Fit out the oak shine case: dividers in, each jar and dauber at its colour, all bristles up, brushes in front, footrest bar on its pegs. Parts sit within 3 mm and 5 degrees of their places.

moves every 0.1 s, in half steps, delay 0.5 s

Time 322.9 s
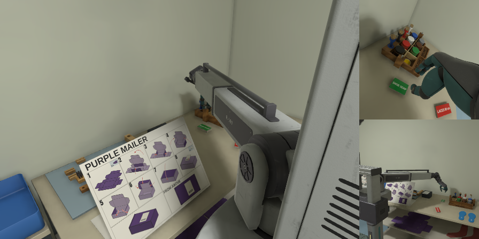C527 R529626540493600504574502568035t515522622i524573623m507573623r492531578l482532570e520573491

B498570501
B498568500
B498567500
B498565501
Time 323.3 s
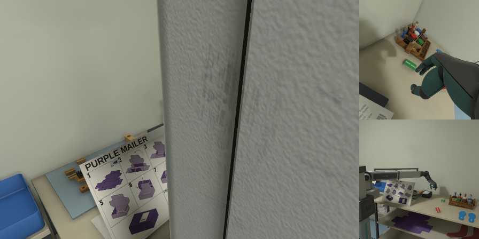C527 R504624516493600505574502568035t515522622i524573623m507573623r492531578l482532570e497574471

B498563501
B498560500
B498557500
B498554501
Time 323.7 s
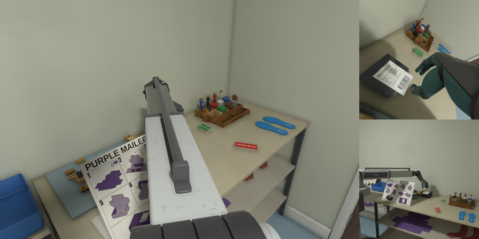C527 R481626496493600504573502568035t515522622i524573623m507573623r492531578l482532570e474576451

B498551501
B499546500
B499542500
B499537501
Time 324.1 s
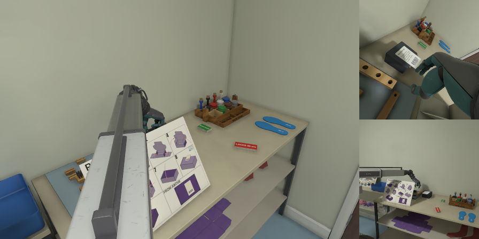C527 R461626476493600504573502568035t515522622i524573623m507573623r492531578l482532570e453576431

B499533501
B499528500
B499523500
B499517500
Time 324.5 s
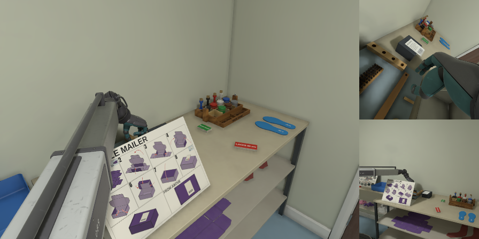C527 R445626461493600504573502568035t515522622i524573623m507573623r492531578l482532570e436576415

B500512500
B500507500
B501504500
B507508500
